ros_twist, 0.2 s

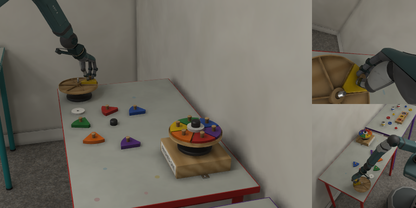R 511 421 91, 5 -2 -100, 70 72 1, 4, tips 15 37 124, 24 55 125, 6 57 125. Base. Camera 470 -1396 761, 18 89 -41, 98 -19 0

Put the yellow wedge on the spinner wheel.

twist: {linear: {x: -0.003, y: -0.002, z: -0.006}, angular: {x: 0.00, y: 0.00, z: 0.03}}
gripper: {position: 0.000}
thumb: {thumb_x: 0.000, thumb_y: 0.000, thumb_z: 0.000}
index: {index_x: 0.000, index_y: 0.000, index_z: 0.000}
middle: {middle_x: 0.000, middle_y: 0.000, middle_z: 0.000}
cmd_vel: {linear: {x: 0.000, y: 0.000}, angular: {z: 0.00}}
